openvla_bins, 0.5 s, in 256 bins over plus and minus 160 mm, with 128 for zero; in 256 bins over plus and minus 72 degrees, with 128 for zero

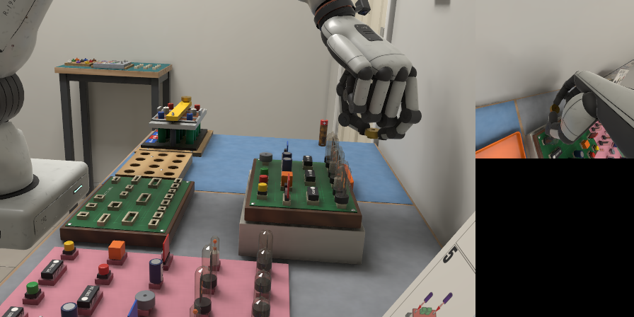R 216 -31 799, -2 95 30, 60 25 -76, 9, tips 24 44 154, 25 85 156, 9 64 89, -14 60 80, -31 59 73. Base. Camera 338, 4 -95 -31

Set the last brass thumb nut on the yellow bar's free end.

60 87 177 129 109 122 0 128 128 128 128 128 128 128 128 128 128 128 128 128 128 128 128 128 128
